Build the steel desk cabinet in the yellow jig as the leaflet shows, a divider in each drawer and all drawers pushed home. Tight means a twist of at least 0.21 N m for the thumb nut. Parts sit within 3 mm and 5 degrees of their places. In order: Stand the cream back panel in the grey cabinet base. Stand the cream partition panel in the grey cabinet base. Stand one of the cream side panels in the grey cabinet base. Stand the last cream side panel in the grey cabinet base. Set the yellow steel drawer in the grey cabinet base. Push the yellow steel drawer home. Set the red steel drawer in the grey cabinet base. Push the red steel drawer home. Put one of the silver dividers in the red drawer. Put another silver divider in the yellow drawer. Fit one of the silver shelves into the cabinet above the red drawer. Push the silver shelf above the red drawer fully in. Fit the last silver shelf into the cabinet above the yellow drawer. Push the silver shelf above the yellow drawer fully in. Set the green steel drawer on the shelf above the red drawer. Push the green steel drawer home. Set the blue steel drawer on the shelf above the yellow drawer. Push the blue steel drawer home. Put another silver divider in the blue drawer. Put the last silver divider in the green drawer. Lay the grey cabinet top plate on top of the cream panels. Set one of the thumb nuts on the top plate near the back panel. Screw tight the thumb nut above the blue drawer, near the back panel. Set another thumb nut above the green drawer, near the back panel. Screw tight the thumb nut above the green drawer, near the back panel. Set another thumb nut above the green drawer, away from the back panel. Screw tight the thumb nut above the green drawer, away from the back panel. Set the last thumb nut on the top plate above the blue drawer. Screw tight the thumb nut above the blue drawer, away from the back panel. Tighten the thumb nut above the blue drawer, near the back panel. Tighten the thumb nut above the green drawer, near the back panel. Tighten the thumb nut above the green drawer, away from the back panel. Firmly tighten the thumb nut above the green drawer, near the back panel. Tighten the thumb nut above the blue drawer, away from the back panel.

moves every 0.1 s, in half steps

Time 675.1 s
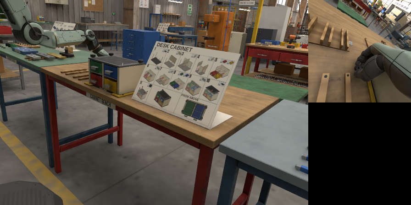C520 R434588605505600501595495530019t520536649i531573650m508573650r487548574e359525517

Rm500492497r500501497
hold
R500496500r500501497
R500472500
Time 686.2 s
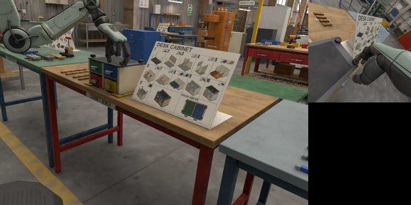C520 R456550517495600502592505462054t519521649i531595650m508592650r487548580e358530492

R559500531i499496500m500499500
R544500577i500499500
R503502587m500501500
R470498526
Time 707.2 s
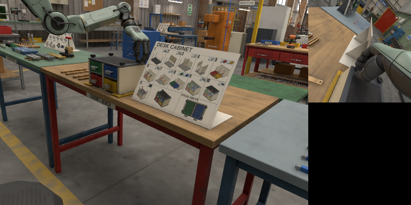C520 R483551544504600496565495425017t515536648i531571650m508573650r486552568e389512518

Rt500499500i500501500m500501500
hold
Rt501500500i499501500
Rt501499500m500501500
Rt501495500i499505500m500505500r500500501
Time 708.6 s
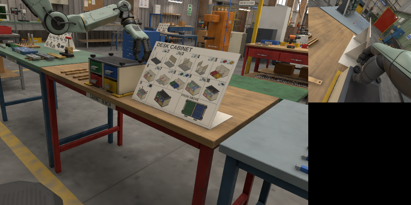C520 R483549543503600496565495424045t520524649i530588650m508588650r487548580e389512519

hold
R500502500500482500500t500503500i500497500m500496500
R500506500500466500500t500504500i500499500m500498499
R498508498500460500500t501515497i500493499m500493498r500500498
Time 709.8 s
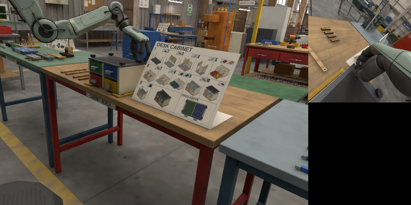C520 R483551544505600498592495462018t521540647i530577648m507576647r487549573e380520509

Rr500501497
Rr500501497
hold
R504500497500504500500m499486494r500501498
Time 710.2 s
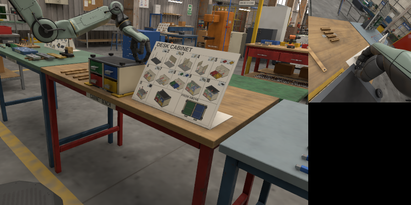C520 R483551544505600498592495462018t521539647i530576649m508575648r487550569e380520509

R504500497500526500500
R504502499500548500500
R504500499500550500500r500501499
R502500498500544500500
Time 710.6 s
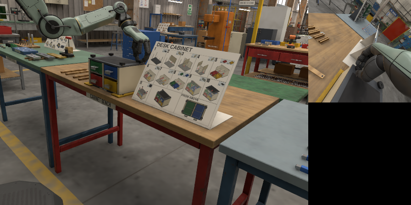C520 R483551544504600497579495439017t516539647i530574649m508576648r486551568e384516515

R501500496500536500500t509534485i498486495m499484493
R501500494498528500500
R499500494498518500500
Rt513534486
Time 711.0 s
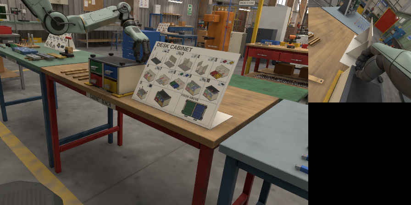C520 R483551545504600496566495425017t514540647i531573648m507577648r486552568e388513518

hold
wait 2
Rt507518494i498493498m500491497
R501498494t499500500i500499500m500499500
Rt500499500i500501500m500501500
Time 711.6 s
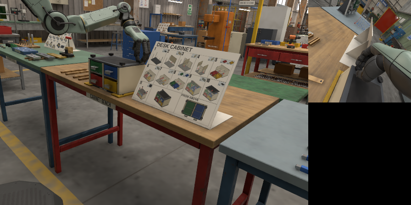C520 R483551544503600496566495425019t514538647i531574649m507577649r486552568e388512519

hold
Rt501501500i500501500m500501500
Ri500501500m500502500
Rt501497499i500505500m500505500r500500501
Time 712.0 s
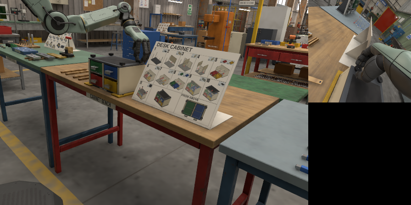C520 R483551544503600496565495424023t514535648i531576649m507578649r486552568e389512519

R500498498t503490500i500512501m500509501r500498505
R500496500t505487501i500512501m500509501r500497508
R500494500t504492501i500507501m501505501r500497508
R500492500t502498501i499501500r500499506
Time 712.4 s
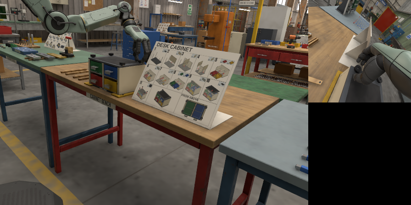C520 R483550543503600496565495424045t519524648i531588650m508588650r487548575e389512519

R500492500r500500504
Rm500499500
hold
hold
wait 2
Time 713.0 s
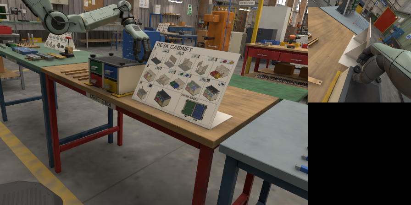C520 R483549544503600496565495424044t519525649i530587650m508587650r487548579e389512519

R500502500500482500500t500504500i500498500m500497500
R500506500500464500500i500499500m500498499
R498506498500460500500t501514497i500494499m500494498r500500498
R498506498500460500500t500501500i500499500m500498500r500500501
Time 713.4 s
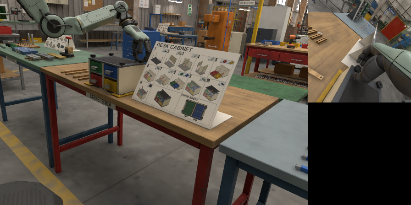C520 R483550544504600496579495439035t520531648i530585649m508584649r487548579e385516515

R500506498502460500500t500503499i500499500m500499500r500500501
R500506498502462500500t501511498i500495499m500495499r500501498
R500504498500478500500t502524493i499488498m499489497r500500496
R500502498500494500500t503534487i498483496m499484494
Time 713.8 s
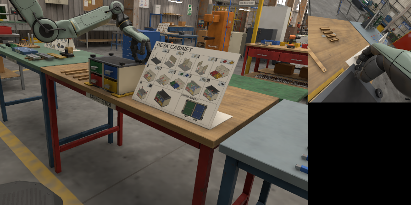C520 R483551544504600498592495462021t521538647i530578648m508578648r487549577e380520510

Rt503532487r500500497
Rt503533486i498484495m500486495r500500497
Rt503533486m500485495r500500497
R504500497r500501497
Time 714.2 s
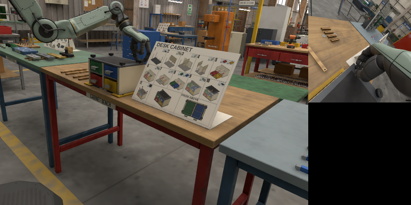C520 R483551544504600498592495462018t521539647i530577649m508576648r487549573e380520509

Rt502534485r500501497
Rr500501497
R504500497500504500500
R504502497500526500500r500501498
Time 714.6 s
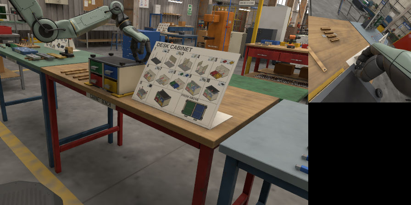C520 R483551544504600498592495461018t521539647i530576649m508576648r486550569e380520510

R504502497500548500500
R504500497500550500500
R504500497498546500500t506534485r500501499
R503500495498536500500
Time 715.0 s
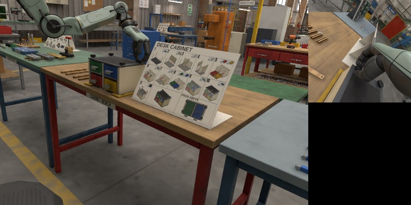C520 R483551544504600497574495433017t515540647i530575648m508577649r486551568e386515516

R501500494500526500500t510534486m499484493
R501500494500516500500
Rt513534485i498488496
hold
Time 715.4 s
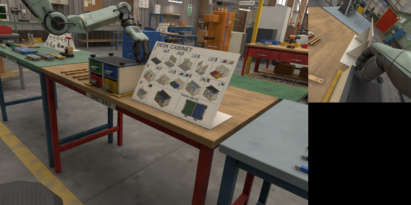C520 R483551544503600496566495425017t514540647i531574648m508577649r486552568e389512518

hold
Rt514535485m499483492
hold
hold
Rt508518494i499494498m500491497
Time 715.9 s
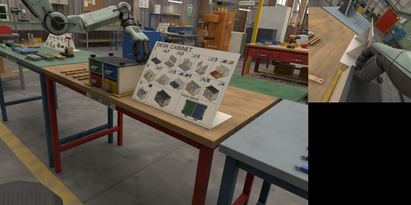C520 R483551544503600496566495425017t514539647i531574648m508577648r486552568e388512518

Rt499500500i500499500m500500501
Ri500501500m500501500
Rt500500499
R499500496i500501500m500501500
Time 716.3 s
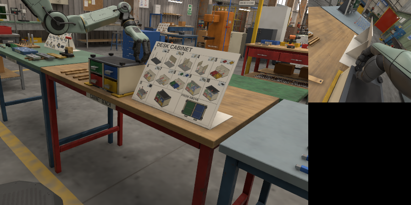C520 R483551544503600496566495425022t513536647i531575648m508578649r486552568e389512518

Rt501501500i500501500m500502500
R500498498t501497500i500506500m500505500r500500501
Rt503490501i500513501m500509501r500498505
R500494500t505487501m500508501r500497508
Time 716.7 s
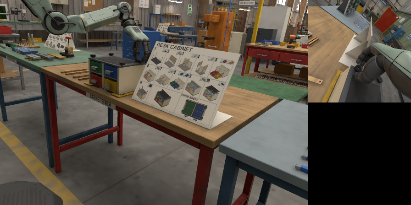C520 R483551543503600496565495424037t516529647i531585649m508585649r487550571e389512518

R500492500t504492501r500497508
R500492500t502498501i500501501m500501500r500499506
R500494500r500500504
hold
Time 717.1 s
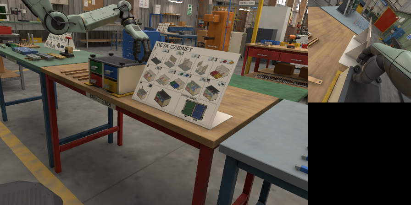C520 R483549544503600496565495424045t519524649i531588650m508588650r487548579e389512519

hold
hold
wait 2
R498474502
R493450505500496500500
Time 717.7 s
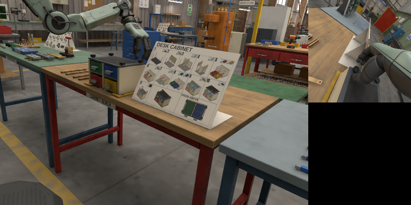C520 R483545544503600496566495425044t519525649i531588650m508588650r487548579e389512519

R472448526500480500500
R450460546500462500500
R436476557500454500500
R431490562500450502500
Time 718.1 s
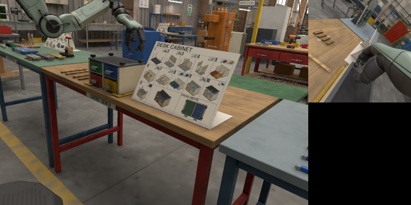C520 R472538555504600497584495447044t519525649i531588650m508588650r487548579e382516519

R431500564500448502500
R433502562500448500500
R432504560500448500500
R430504560500450502500
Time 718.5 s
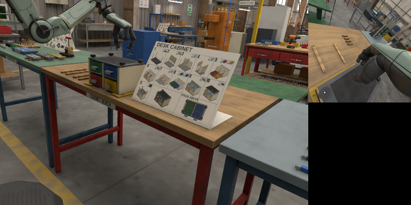C520 R457538568505600499599495484044t519525649i531588650m508588650r487548579e371522516

R428506561500450502500
R430510560502448502500
R433522556502450502500
R442534548502456500500
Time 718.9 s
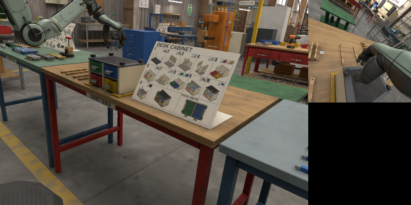C520 R442541582506600501597494522044t519525649i531588650m508588650r487548579e362526512

R463546532502474500500
R484550513502490502500
R496532503
R502510500
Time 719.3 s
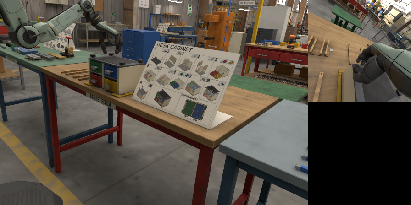C520 R438549585505600502595494530044t519525649i531588650m508588650r487548579e358528509

hold
hold
hold
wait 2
R500508500t501504500i500496500m500497500
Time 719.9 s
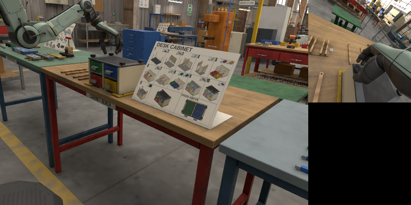C520 R438549585505600502595495530044t519525649i531588650m508588650r487548579e358528509

R500514500t501505499i499496499m500498499
R500510500t502518496i499491498m500492498r500500498
Rt500501500i500497500m500498500r500500501
Rt499499501i500498501m500497501r500500501
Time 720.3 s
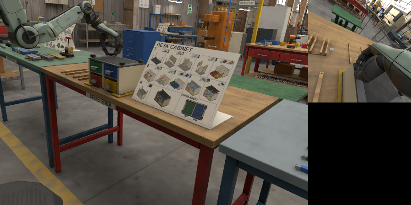C520 R438551585505600502595495530027t520535647i530580649m508582648r487548579e358528508

Rt499493502i500498501m500498502
R500500500i500495500m500496501
Ri500494500m500495500
Rt500499500i500495500m500494500
